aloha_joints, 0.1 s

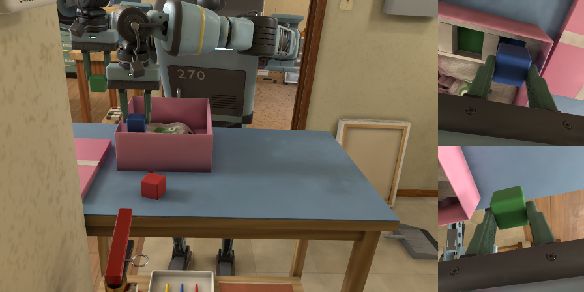R joints 146 62 -91 128 113 -100 59, 376 -264 163, -1 -1 -100, 16 -99 1, 39. L joints 132 -12 -90 52 100 -95 73, 547 -106 122, 1 1 -100, 16 -99 0, 39. Torso joints 363. Base. Camera 1311 146 434, -90 -7 -43, -10 99 5
[2.300, -0.205, -1.573, 0.904, 1.745, -1.660, 1.281, 0.35, 2.540, 1.080, -1.591, 2.236, 1.969, -1.738, 1.023, 0.35, 0.363, 0.000, 0.000, 0.000]

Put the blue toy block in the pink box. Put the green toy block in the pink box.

[2.284, -0.198, -1.578, 0.923, 1.734, -1.647, 1.291, 0.25, 2.540, 1.080, -1.591, 2.236, 1.970, -1.738, 1.023, 0.26, 0.363, 0.000, 0.000, 0.000]
